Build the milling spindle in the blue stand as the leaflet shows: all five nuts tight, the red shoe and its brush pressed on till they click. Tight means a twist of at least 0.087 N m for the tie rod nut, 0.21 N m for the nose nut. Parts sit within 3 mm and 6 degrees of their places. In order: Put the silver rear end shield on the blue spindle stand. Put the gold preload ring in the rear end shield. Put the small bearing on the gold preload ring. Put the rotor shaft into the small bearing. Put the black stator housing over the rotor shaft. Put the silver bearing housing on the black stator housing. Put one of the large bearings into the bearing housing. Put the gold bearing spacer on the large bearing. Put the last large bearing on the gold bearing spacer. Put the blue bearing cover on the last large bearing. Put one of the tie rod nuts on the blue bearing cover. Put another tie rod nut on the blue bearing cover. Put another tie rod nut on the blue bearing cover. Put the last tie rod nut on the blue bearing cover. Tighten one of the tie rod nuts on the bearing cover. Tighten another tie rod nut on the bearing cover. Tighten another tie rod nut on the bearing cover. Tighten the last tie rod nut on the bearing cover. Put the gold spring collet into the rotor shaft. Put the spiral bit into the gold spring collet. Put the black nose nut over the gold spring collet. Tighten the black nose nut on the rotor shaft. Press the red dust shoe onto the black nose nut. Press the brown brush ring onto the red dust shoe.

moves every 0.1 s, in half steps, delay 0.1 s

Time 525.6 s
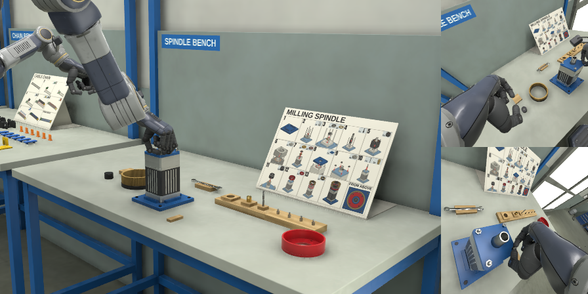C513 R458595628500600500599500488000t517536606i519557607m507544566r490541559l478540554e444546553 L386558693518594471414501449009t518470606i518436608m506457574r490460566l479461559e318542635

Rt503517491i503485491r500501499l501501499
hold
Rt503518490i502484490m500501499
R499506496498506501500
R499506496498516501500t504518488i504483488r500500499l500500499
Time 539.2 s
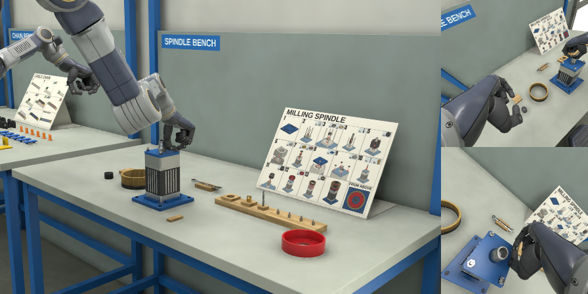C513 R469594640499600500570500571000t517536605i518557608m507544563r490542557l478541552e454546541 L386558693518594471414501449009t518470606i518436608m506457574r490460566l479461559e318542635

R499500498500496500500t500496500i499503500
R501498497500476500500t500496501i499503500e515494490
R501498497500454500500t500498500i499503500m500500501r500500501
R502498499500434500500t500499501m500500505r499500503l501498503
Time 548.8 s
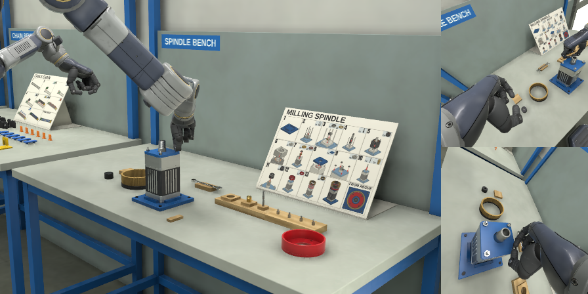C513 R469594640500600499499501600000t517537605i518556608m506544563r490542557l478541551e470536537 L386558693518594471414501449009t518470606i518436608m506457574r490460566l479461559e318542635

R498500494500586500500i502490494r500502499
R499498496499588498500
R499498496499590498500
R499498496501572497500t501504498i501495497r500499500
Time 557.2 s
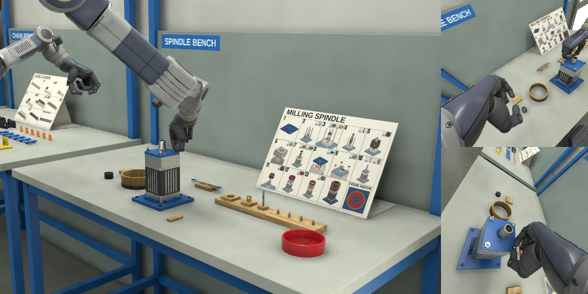C513 R469594640500600499448501586000t518536607i518559608m506543575r490540566l479539560e474529545 L386558693518594471414501449009t518470606i518436608m506456574r490460566l479461559e318542635

R496498500503472501500t500500498i501496498m500500499r500500499
Rt501504496i502492496m501500497r500500497l500500497
R499498496500506500500t501508494i502489494e504496500
R500498496498526501500m500500497r500500497e506502481
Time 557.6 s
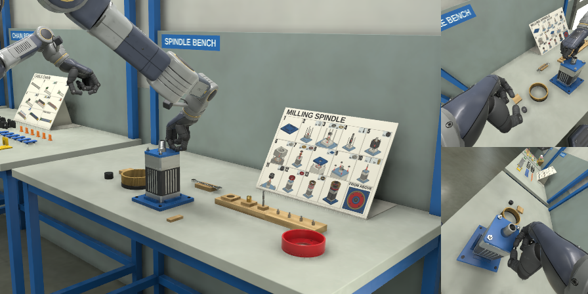C513 R469594641500600500440500580000t518536606i519557607m506543572r491540564l479540557e474528547 L386558693518594471414501449009t518470606i518436608m506456574r490460566l479461559e318542635

R500500494500548500500t501509496i501491496m500500497r500500497l501500498
R499500492500564500500m500500497l501501498e485530454
R499500492500574500500m500500497r499500497l501501498e475536460
R500500494500578500500m500500497r499500497l500500498e470538471
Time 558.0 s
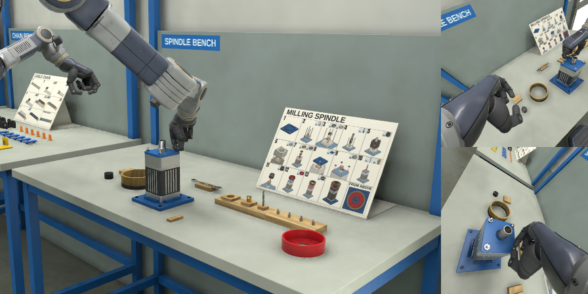C513 R469594640500600499480501598000t517536606i518557608m507543569r490540561l479540555e472533538 L386558693518594471414501449009t518470606i518436608m506456574r490460566l479461559e318541635

R498500494500578500500
R498500494500580500500i502490495m500500497r500501497l500500498
R498500494499586498500
R498500494499582498500t501506497i501494496r500500499
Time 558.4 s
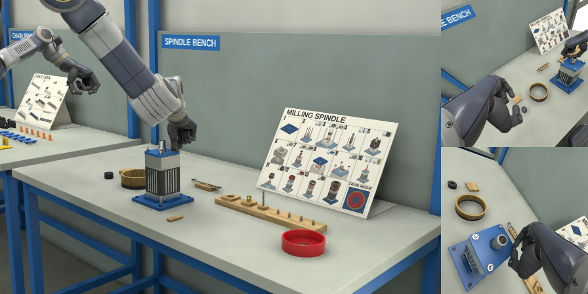C513 R469594640499600500540501592000t517536606i519557608m507544565r490541558l479540553e462542537 L386558693518594471414501449009t518470606i518436608m506456574r490460566l479461559e318542635

R498500494499552498500t500501499i500499499m500500501r500499501l500500501
R499500496499520498500t500499500i500501500m500500502
R499500496500502500500t500497500i500503500
R500498496500488500500t500495502i499504500
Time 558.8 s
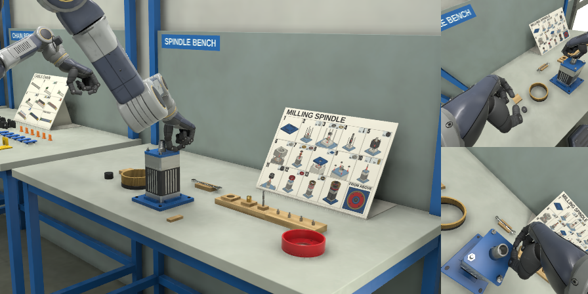C513 R469594640500600500560500580000t517536606i518558608m506543567r490540559l478540553e458544539 L386558693518594471414501449009t518470606i518436608m506456574r490460566l479461559e318542635

R501498497500466500500t500496501e524486489
R502498499500444500500t500498500i499503500r500500501
R501500497500428500500i500502500m500500504r500500503l500500502
R501500497500418500500t501505500i501495500m500500508r500500507l501499506
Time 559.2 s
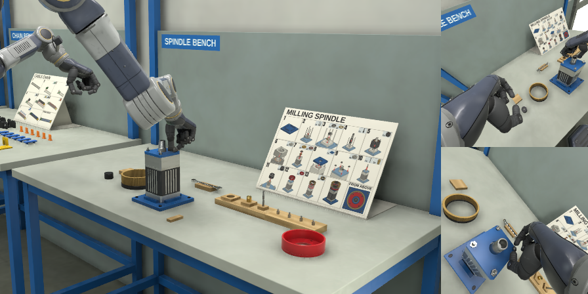C513 R469594640500600499533501594006t517532606i518562608m506543567r490540559l478540554e462542537 L386558693518594471414501449009t518470606i518436608m506456574r490460566l479461559e318542635

R502498499501418502500m500500507
R502498499501420502500
R499498498501420502500t500502500i500500499l500500501
R499500498501418502500t500499498i500497498m500500499
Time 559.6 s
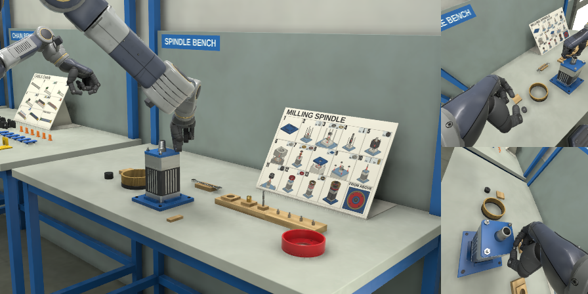C513 R469594640500600499473501596000t518536607i519558609m507543574r490540566l479539559e472533539 L386558693518594471414501449009t518470606i518436608m506456574r490460566l479461559e318542635

R497498499503430501500t500503497i501493496m500500497r500500498l500500498
R497496499503462501500t501506495i502489494r500500497
Rt501506497i502491496m500500497l501500497
Rt500504498i501494497m500500497r500500497
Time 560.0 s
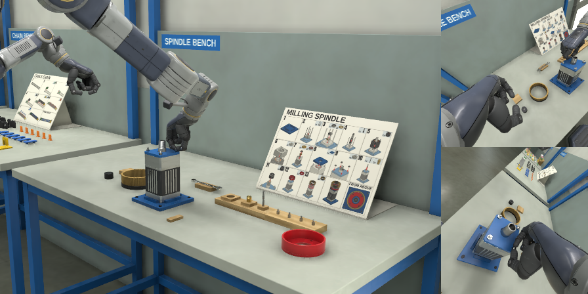C513 R469594641500600500438500578000t518536605i519557607m507543571r490540563l479539557e474528548 L386559693518594471414501449009t518470606i518436608m506456574r490460566l479461559e318542635

R498498494t500503499i500495498m500500497r500500497l501501498
R500500494500514500500t501505498i501494497m500500497l500500498
R502502493498546501500t501506497i501493496m500500497r500500497l500500498
R500502494498572501500t501507497i501492496m500500497l500500498
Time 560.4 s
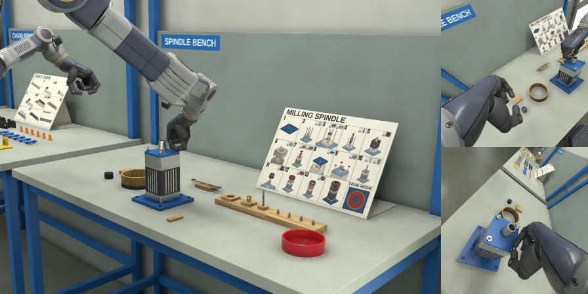C513 R469594641500600499445500583000t517536605i519557608m507543568r490540561l479540555e474529547 L386558693518594471414501449009t518470606i518436608m506456574r490460566l479461559e318542635

R499502492500580500500t501508496i502491495m500500497r500501497l500501498e478538453
R499500492502580499500i502490495m500500497l500501498e465542464
R498500494500582500500m500501498l500501498
R498500494500584500500m500501498r499501499
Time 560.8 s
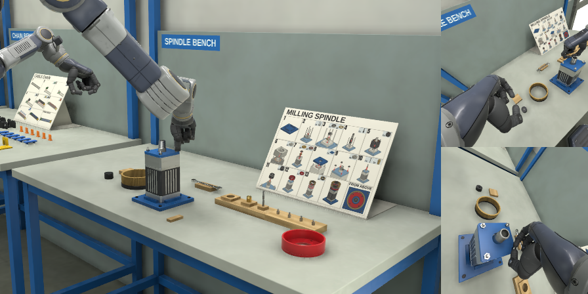C513 R469594640499600499508501600000t517536605i519557608m507544564r490541558l479541552e467538536 L386558693518594471414501449009t518470606i518436608m506456574r490460566l479461559e318541635

R498500494501584497500
R498500494501580497500t501506497i501492496r500501499l500501499
R498500494502556499500t500502499i500497499r501500500l500501500
R499500496500526500500t500499500i500501500m500500501l500500501
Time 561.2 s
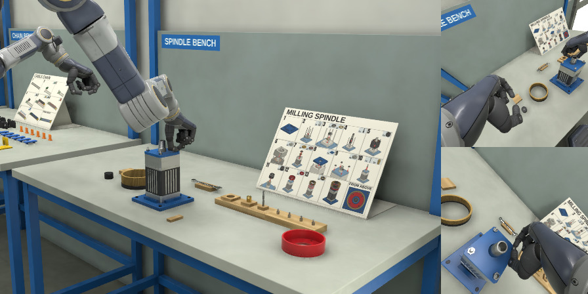C513 R469594640499600500558500582000t517536606i518557608m507544563r490541557l478542551e457545538 L386558693518594471414501449009t518470606i518436608m506456574r490460566l479461559e318541635

R499498496500506500500t500497500i500502500r500499501l500499501
R499498496500492500500t500496501i500504500
R499498498500470500500t500496501e522490490
R500496500502448499500t500498500i500503500
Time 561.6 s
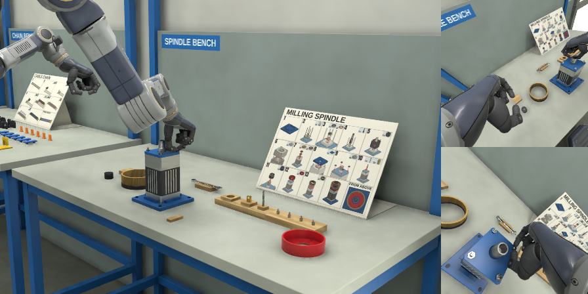C513 R468594640499600499552501586005t517533606i518561608m507544564r490540558l478541552e459544538 L386558693518594471414501449009t518470606i518436608m506456574r490460566l479461559e318542635

R502498499502430499500m500499502r500500502l501500501
R501500497500418500500t500503500i500496499m500499511r500500508l501498507
R502498499501416502500t500504501i500494500
R502498499501420502500i500495500
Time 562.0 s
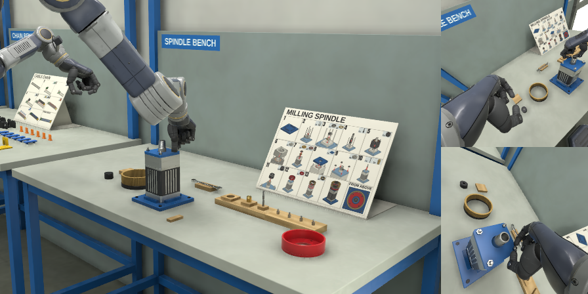C513 R469594640500600499497501600002t517534606i518559608m507543572r491540564l479539558e469536537 L386558693518594471414501449009t518470606i518436608m506456574r490460566l479461559e318542635

R502498499501420502500t501503500i500501500l500500502
R499498498501418502500
R497498499503432501500t501498499i501497499
R496498500503460501500t500501498i501492497m500500498r500500499l500501499
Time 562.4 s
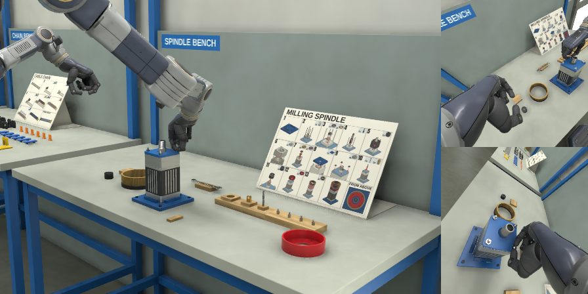C513 R469594640500600499444501583000t518536606i518559608m507543575r490540566l479539560e473530546 L386558693518594471414501449009t518470606i518436608m506456574r490460566l479461559e318542635

Rt501506496i502489495m500500497r500500497l501500497
R500498496500500500500t501509495i502490495m500500497
R502498495500516500500t501510495m500500497r500500497l501500497
R502500493500540500500i501491495m500500497r500500497l501500497e501510470
